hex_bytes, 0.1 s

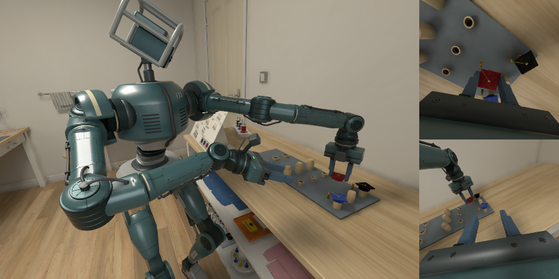R 204 293 482, 94 34 6, 5 3 -100, 48. L 474 399 626, 0 100 0, 69 -1 -73, 40. Base. Camera 484, -2 34 94, 100 5 0

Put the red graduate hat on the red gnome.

8008008008008008008FE800800800800800800A257F880C7FF
